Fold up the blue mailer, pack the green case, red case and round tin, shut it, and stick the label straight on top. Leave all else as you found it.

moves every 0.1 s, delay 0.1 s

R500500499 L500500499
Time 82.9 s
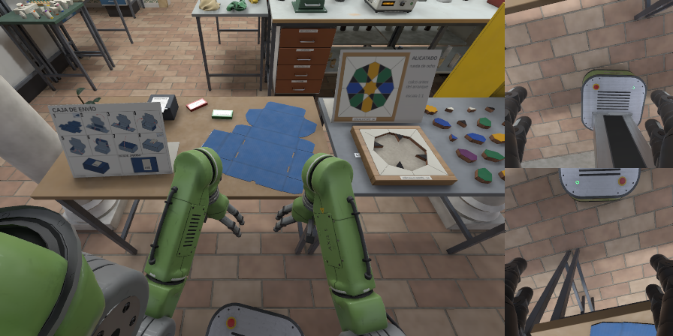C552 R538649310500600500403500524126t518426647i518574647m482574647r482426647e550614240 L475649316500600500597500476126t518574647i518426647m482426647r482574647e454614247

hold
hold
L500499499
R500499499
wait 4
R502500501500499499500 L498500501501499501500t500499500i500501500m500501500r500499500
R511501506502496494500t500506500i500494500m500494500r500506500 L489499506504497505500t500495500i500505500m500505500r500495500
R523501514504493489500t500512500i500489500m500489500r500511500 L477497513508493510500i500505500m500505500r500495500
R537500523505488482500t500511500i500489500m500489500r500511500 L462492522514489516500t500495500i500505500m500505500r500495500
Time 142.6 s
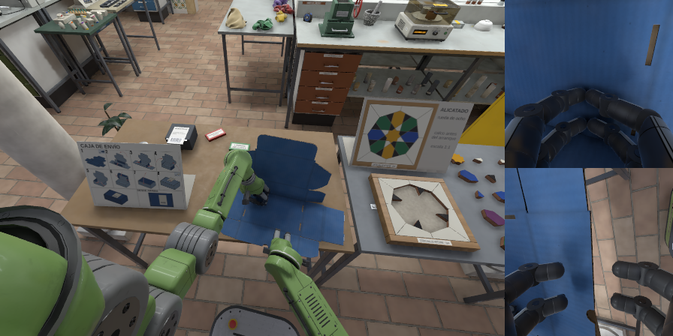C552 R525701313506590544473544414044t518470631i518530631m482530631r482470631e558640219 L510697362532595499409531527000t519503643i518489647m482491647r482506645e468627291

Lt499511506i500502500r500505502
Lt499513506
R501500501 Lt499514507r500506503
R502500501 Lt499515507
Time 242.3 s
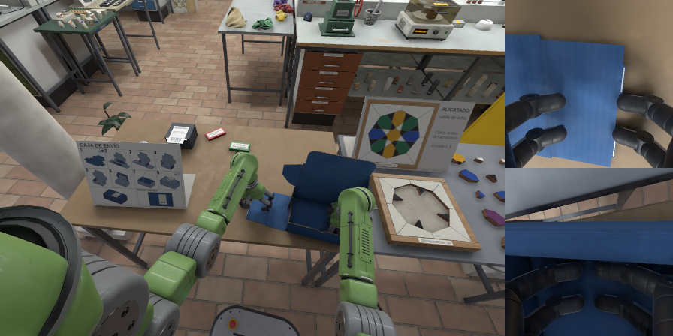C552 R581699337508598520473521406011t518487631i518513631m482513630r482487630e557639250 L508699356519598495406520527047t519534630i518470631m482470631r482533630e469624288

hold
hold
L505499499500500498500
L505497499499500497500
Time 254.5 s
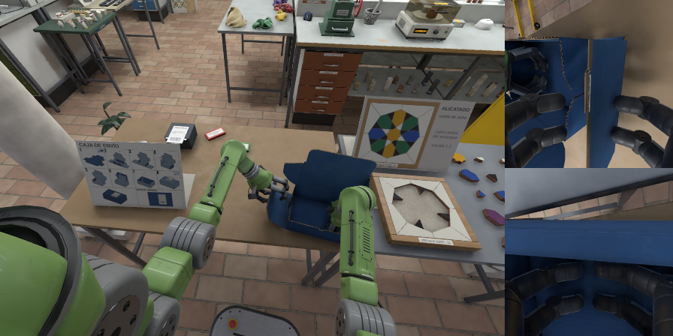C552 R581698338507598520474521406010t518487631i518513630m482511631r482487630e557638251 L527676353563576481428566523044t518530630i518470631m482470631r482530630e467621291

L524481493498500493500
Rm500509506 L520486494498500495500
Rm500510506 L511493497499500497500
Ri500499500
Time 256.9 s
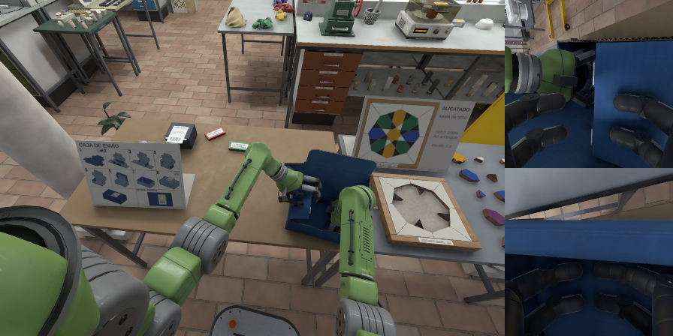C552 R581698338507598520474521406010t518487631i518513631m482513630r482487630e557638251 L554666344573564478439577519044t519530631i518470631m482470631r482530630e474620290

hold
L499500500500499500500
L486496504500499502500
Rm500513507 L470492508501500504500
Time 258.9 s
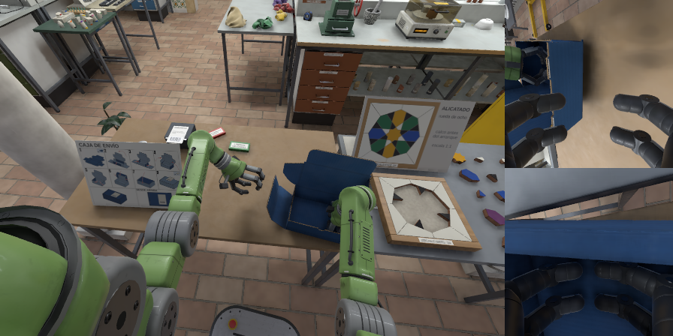C552 R581698338507598520474521406010t518487631i518513631m482513630r482487630e557638251 L506673359568571480432571520044t519530631i518470631m482470631r482530630e459619295

L515530496501500502500
L517526495
L518518494501499503500
L525503493502499504500
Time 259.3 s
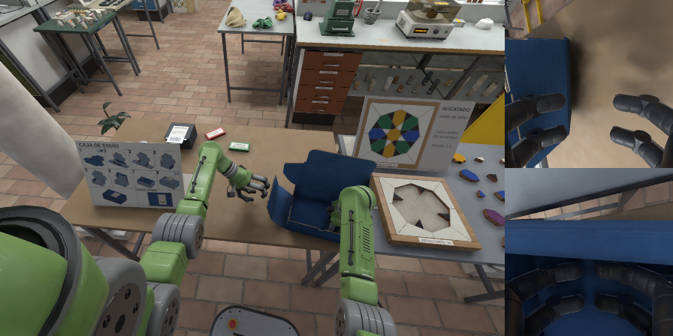C552 R581698338507598520474521406010t518487631i518513631m482513630r482487630e557638251 L512684357566572480431569521044t519530631i518470631m482470631r482530630e461623295

L532491491502499506500
L538487489503500508500
L541488487503500509500
L544487487502500507500
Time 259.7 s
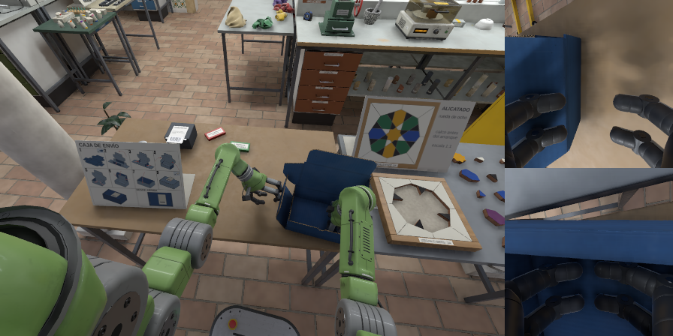C552 R581698338507598520474521406010t518487631i518513631m482513630r482487630e557638251 L525681353559579483424561523044t519530631i518470631m482470631r482530630e468622290

L546486487501500505500
L537494490501500504500
L525504493501500505500i500499500
L514511495502500507500m500499500
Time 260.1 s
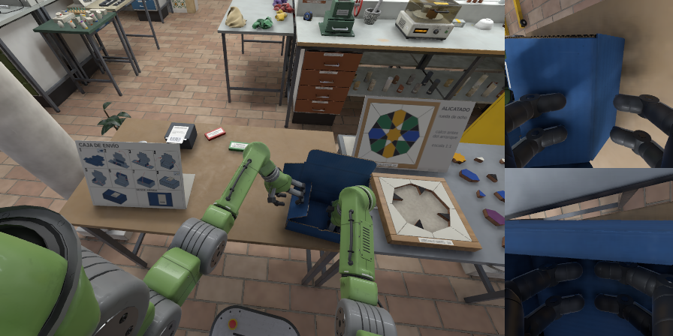C552 R581698338507598520474521406010t518487631i518513631m482513630r482487630e557638251 L541678348552584484420554524043t519530631i518471630m482471630r482530630e475621290

Ri500501500 L509511497503500509500
L505509498502500507500
Li500499501m500499501
Lm500499501
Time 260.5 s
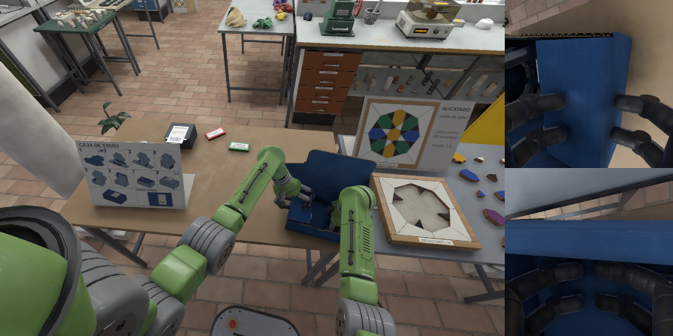C552 R581698338507598520474521406010t518487631i518513631m482513630r482487630e557638251 L544682347543589487415545526045t519531631i518470630m482470630r482530630e478620290

hold
Li500499501m500499501
Rm500514509 L501504499502500505500
L502508499503500510500t499499500
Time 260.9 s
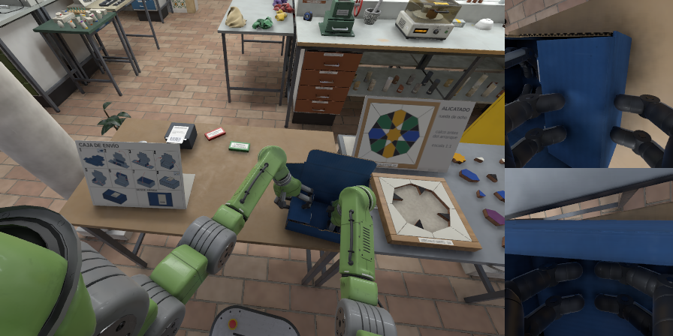C552 R581698338507598520474521406010t518487631i518513630m482513630r482487630e557638251 L544682347541590488414543526045t519530631i518470631m482470631r482530630e478620290

L503511499504500513500
Ri500499500 L503512499504499514500t500499500
L502508499503500509500
Rm500515508 L501503499501500504500
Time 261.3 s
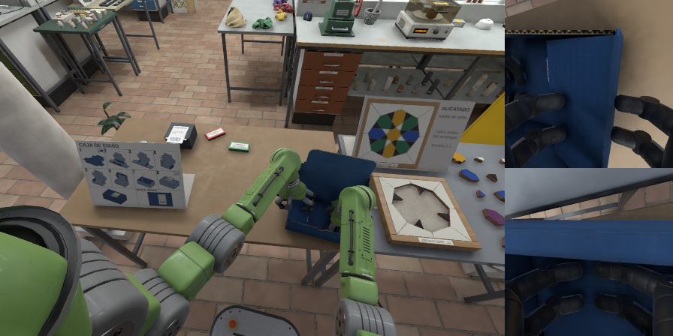C552 R581698338507598520474521406010t518487631i518513631m482513631r482487630e557638251 L544686347526596493408527528046t518531631i518469631m482469631r482530630e483619290

Li500501500m500501500
Lt500498500
L501503499500500501500r500499501
L501509499502500506500
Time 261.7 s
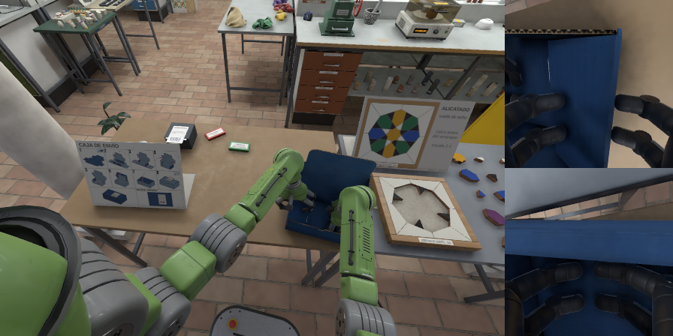C552 R581698338507598520474521406010t518487631i518513630m482513631r482487630e557638251 L544686347524597493407525528045t518530631i518469631m482469631r482530630e484618290

L501515499503500511500i500501500
Ri500501500 L502517500504500513500m500501500r500499500
L502516500504500512500i500501500
L501510499502500508500
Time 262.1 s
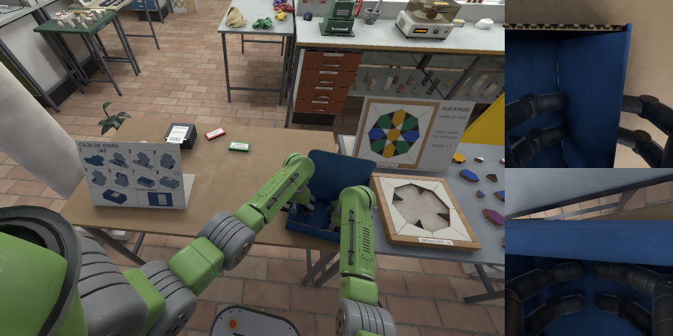C552 R581698338507598520474522406010t518487631i518513630m482513631r482487630e557638251 L544692348510599497405510529044t518530631i518470631m482470631r482530631e488618291

L501504499501500503500
hold
Lr500498499
Lt500496499i500505499m500505499r500494498
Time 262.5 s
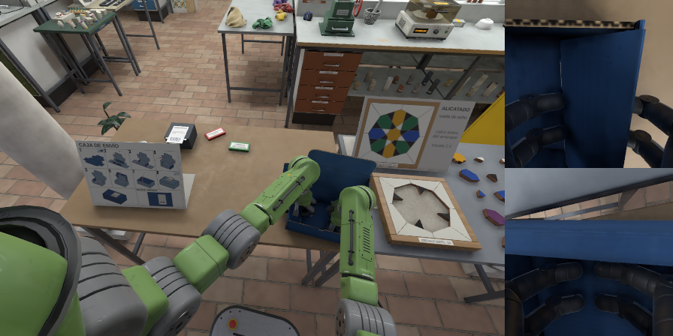C552 R581698338507598520474522406010t518487631i518513630m482513631r482487630e557638251 L544693347505600499404505529044t518530631i518470631m482470631r482530631e490617292

L499501500500500499500t500489496i500516494m500516494r500484493
Rm500516508 L497501500499500498500t500483493i500524488m500524488r500475488
L498500501499500497500t500483493i500525486m500525486r500474487
L499496501t500485495i500526484m500525484r500477491
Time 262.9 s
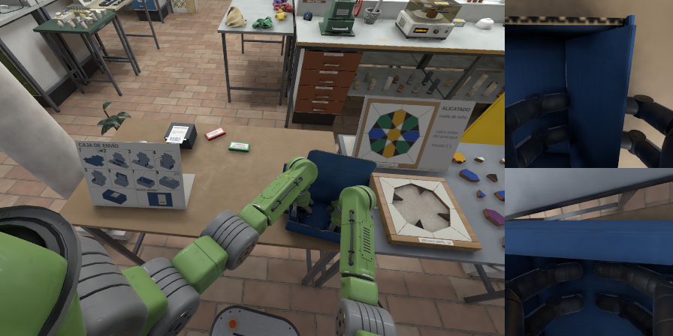C552 R581698338507598520474521406011t518487631i518513630m482514630r482487630e557638251 L542695347506600498404506529030t518522627i518476631m482476631r482522625e489618291

Rm500514509 L500494501500500496500t500488497m500525483r500481495
L501493501499500495500t500490499i500524483r500484497
L501493502499500495500r500486498
L501493502499500495500
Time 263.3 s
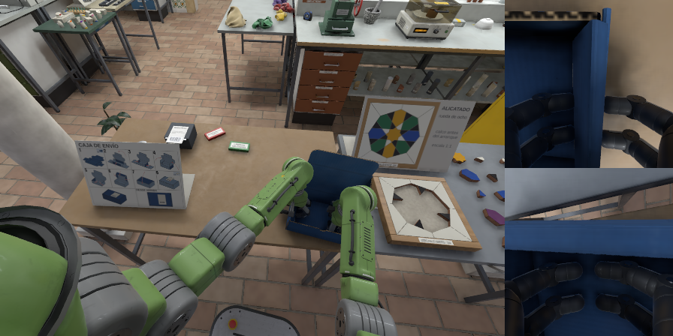C552 R581698338507598520474521406011t518487631i518513630m482514630r482487630e557638251 L541696347508600497404509528020t518518626i518481631m482481631r482517625e487619291

Rm500514509 L500493502499501495500
L500493503499501495500
L499493502499500495500
Rm500514510 L499492502
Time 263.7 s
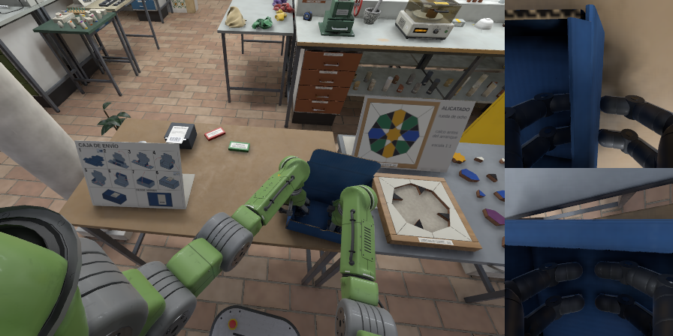C552 R581697338506598520474521406011t518487631i518513630m482513630r482487630e557638251 L541695348512599496405513528017t518516627i518483630m482483630r482516626e486619291

L498492502499500496500t500494498m500517485r500488497
Rm500514510 L498494501499500496500i500511492m500511492r500487494
L498495501499500496500t500493496i500509494m500509494r500486493
L497494501t500493495r500486492
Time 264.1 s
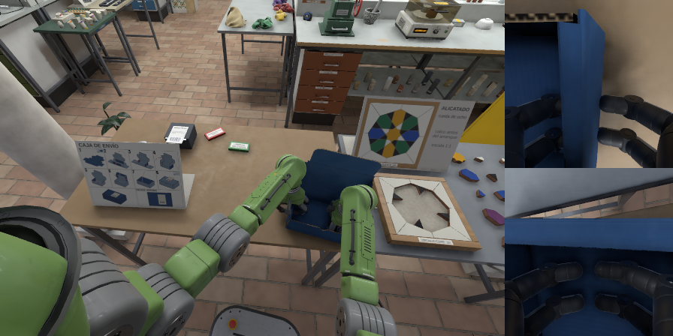C552 R581697338506598520474521406011t518487631i518513630m482513630r482487630e557638251 L541694348517598495406517528011t518516628i518489625m482489625r482516629e484620291

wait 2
Lt500495497i500511492
hold
Lt500496498i500508494m500508494r500490494
L499497501t500499499i500503498m500503498r500497498
L499498501t500501500i500499500m500499500r500501500
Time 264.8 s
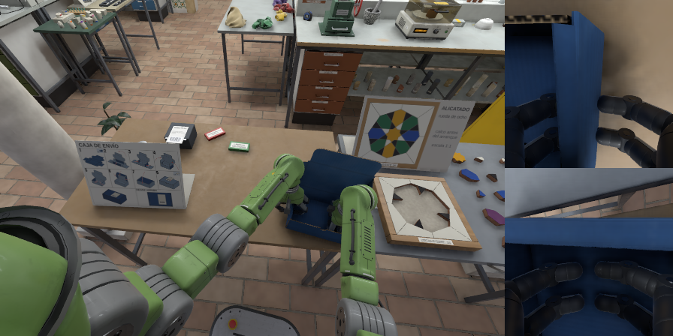C552 R581697338506598520474521406011t518487631i518513630m482513630r482487630e557638251 L541693348517598495406518528011t518515627i518488627m482488626r482515629e484620291

Rm500514510 L498497500t500501500i500499500r500501500
L498497499500500501500t500502500i500498500m500498500r500502500
L498487499500500502500t500503500i500498500m500498500r500503500
L499475499t500504500i500497500m500497500r500504500
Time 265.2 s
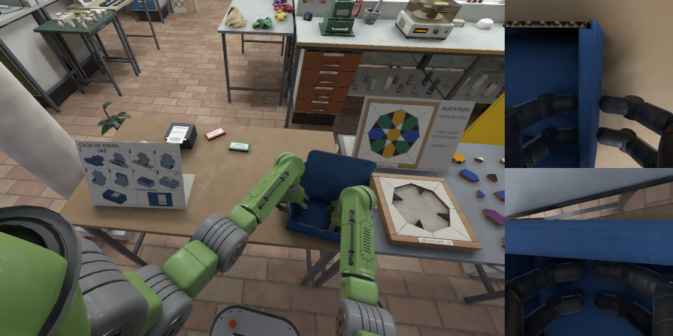C552 R581698338507598520474521406011t518487631i518513630m482512631r482487630e557638251 L540690349517599496405517528017t518517627i518485628m482484627r482517629e484619291

L499468499499501498500i500497499m500497499
L501468499498501494500
Rm500515509 L508472498498500489500m500499500
L514478496499499487500t500501500
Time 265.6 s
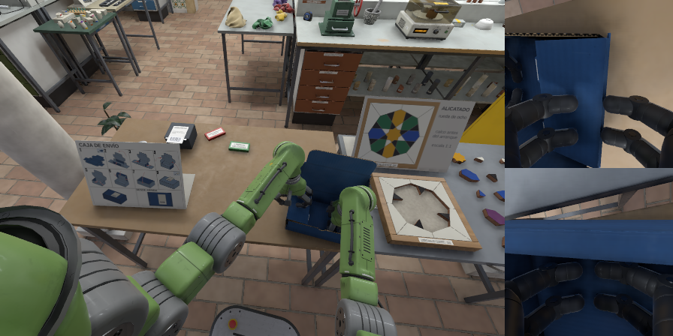C552 R581698338507598520474521406011t518487631i518513630m482512631r482487630e557638251 L541678348522597495407523528022t518520627i518482627m482482626r482520629e483616290

L516493495500499491500t500501502i500499502m500499502r500500501
L515507496t500501502i500498502m500498502r500501501
L509513497i500498502
Rm500516508 L503513499
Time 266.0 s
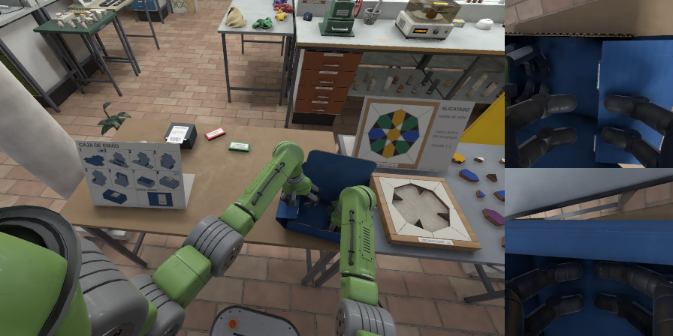C552 R581698338507598520474522406011t518487631i518513630m482512631r482487630e557638251 L548677346532594495409533527025t518521629i518480629m482480629r482521630e482617288

L500511500
L500508500
L500507499t500501501
hold
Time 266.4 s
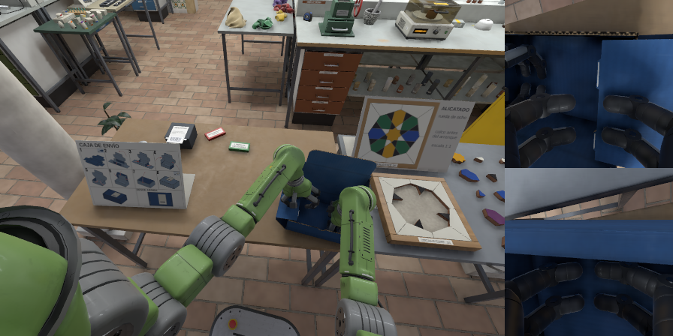C552 R581698339507598521474522406011t518487631i518513630m482512631r482487630e557638252 L548679347532595495409532527025t518520628i518480629m482480629r482521630e482617289

Lt500502502
hold
L499505500499500498500t500505503i500498501m500498501r500502501
R499511497m500517508 L491495502496501493500t500512502i500491501m500491501r500508500
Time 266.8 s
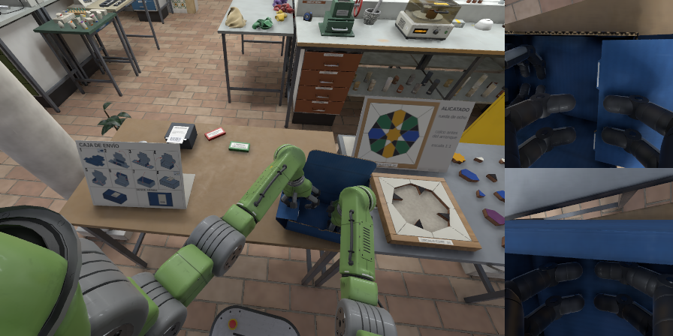C552 R581698339507598521474522406011t518487631i518513630m482512631r482487630e557638252 L548679347532595495409532527025t518521629i518479629m482480629r482521630e482617289

R499512497 L481485504494501488500t500514503i500491501m500491501r500508500
R499512497 L473483508494501484500t500512502i500493501m500493501r500507500
L468491509494501482500t500502501
L469502509494501481500t500497500
